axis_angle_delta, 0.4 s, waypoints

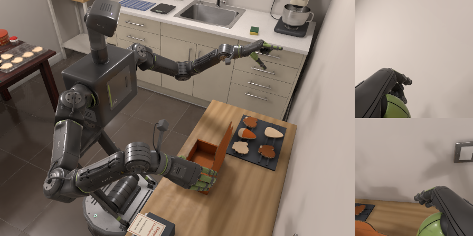R 565 -259 334, 7 70 -71, 99 -10 0, 96, tips 15 -12 123, 21 106 124, 4 106 125, -13 107 122, -28 104 102. L 648 431 395, 92 11 -38, -38 -7 -92, 71, tips 15 12 123, 15 -104 124, 6 -44 74, -10 -40 66, -22 -39 60. Base. Camera 724 -776 1012, -30 68 -66, 90 43 3

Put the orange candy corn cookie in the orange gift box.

right position: 0.0 0.0 0.0; thumb: 0.0 0.0 0.0; index: 0.0 0.0 0.0; middle: 0.0 0.0 0.0; ring: 0.0 0.0 0.0; little: 0.0 0.0 0.0
left position: 1.7 -5.2 -5.4; rotation: -0.74 0.66 -0.13 36.0; gripper: 7.1; thumb: 0.0 0.0 0.0; index: 0.1 -0.2 0.0; middle: 0.0 0.0 0.0; ring: 0.0 0.0 0.0; little: 0.1 0.1 0.0
base: 0.0 0.0 0.0
